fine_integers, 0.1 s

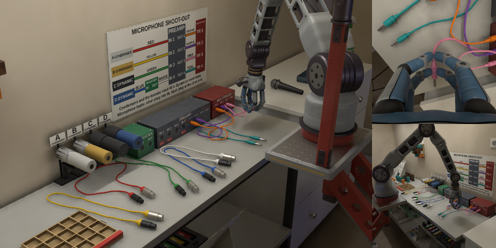R 630 -281 99, 4 0 -100, 95 -32 4, 0, tips 19 -8 148, 18 8 147, -18 12 145, -18 -11 145. Base. Camera -308 1359 866, 56 -72 -41, -79 -62 0
63004,-28108,9921,25354,18170,579,0,1855,-794,14772,1842,767,14742,-1842,1159,14475,-1842,-1118,14512,0,0,0

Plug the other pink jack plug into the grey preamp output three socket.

65194,-25755,9992,20436,23594,853,0,1832,1481,13556,1842,-2209,13030,-1842,-1109,13383,-1842,1182,13300,3,5,1
